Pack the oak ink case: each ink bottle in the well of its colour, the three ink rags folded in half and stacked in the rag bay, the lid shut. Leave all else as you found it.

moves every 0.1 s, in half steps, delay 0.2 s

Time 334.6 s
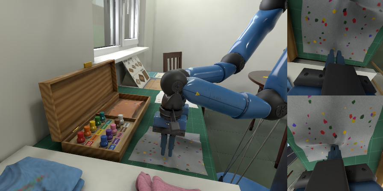C519 R538596414500600500402500522002e604528457 L526590374500600500598500478012e604548382

L498500501500500500532
hold
L501502502
hold
L500500500
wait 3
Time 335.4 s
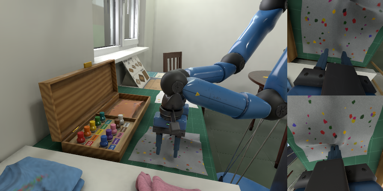C519 R538596414500600500402500522002e604528457 L526591374500600500598500478044e604548382

hold
L500502500
L500504500
L501506502
L501510502
L503514501
L503514501
L501514504
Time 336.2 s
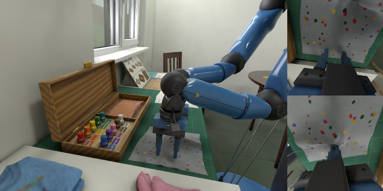C519 R538596414500600500402500522002e604528457 L526592374500600500598500478044e604548382

L501514504
L503512501
hold
L500502500
hold
